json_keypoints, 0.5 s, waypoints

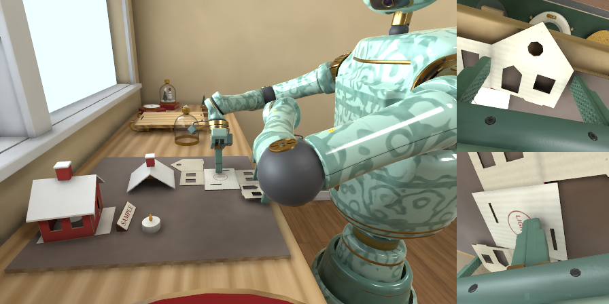R 488 -85 26, -7 50 -86, 12 -85 -50, 0. L 364 26 31, 16 -4 -99, -14 99 -7, 100. Base. Camera 445 644 382, 2 -93 -38, -100 -3 3
{"right": {"points": [496.0, -145.3, 129.3, 486.8, -76.7, 30.8, 489.3, -93.8, 20.7]}, "left": {"points": [344.8, 31.0, 149.9, 355.1, 85.1, 27.5, 372.0, -33.5, 35.4]}, "base": [0.0, 0.0, 0.000]}

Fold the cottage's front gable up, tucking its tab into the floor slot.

{"right": {"points": [496.4, -144.7, 124.6, 487.2, -76.6, 25.7, 489.6, -93.7, 15.7]}, "left": {"points": [342.9, 26.5, 146.5, 351.5, 80.6, 24.0, 369.2, -37.9, 31.8]}, "base": [-0.3, 0.4, 0.001]}
